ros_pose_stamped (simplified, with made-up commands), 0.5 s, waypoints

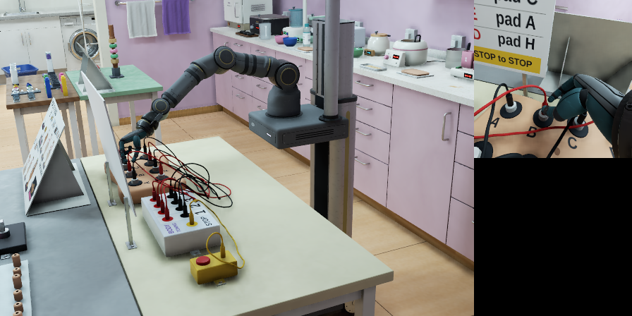R 717 201 862, 18 60 -78, 98 -16 11, 5, tips 14 28 104, 13 53 106, 6 38 53. Base. Camera 964 1898 1456, -32 -88 -34, -93 36 -4
pose: {position: {x: 0.7170, y: 0.2007, z: 0.8617}, orientation: {x: -0.706, y: -0.626, z: -0.281, w: 0.173}}
gripper: {position: 0.0049}
thumb: {thumb_x: 0.0143, thumb_y: 0.0280, thumb_z: 0.1039}
index: {index_x: 0.0128, index_y: 0.0533, index_z: 0.1060}
middle: {middle_x: 0.0056, middle_y: 0.0377, middle_z: 0.0531}
base: {forward: 0.0000, left: 0.0000, turn_left: 0.000}

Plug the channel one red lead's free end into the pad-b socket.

pose: {position: {x: 0.6567, y: 0.1791, z: 0.9674}, orientation: {x: -0.705, y: -0.627, z: -0.282, w: 0.174}}
gripper: {position: 0.0174}
thumb: {thumb_x: 0.0133, thumb_y: 0.0184, thumb_z: 0.1042}
index: {index_x: 0.0127, index_y: 0.0604, index_z: 0.1056}
middle: {middle_x: 0.0056, middle_y: 0.0363, middle_z: 0.0615}
base: {forward: 0.0000, left: -0.0002, turn_left: 0.000}
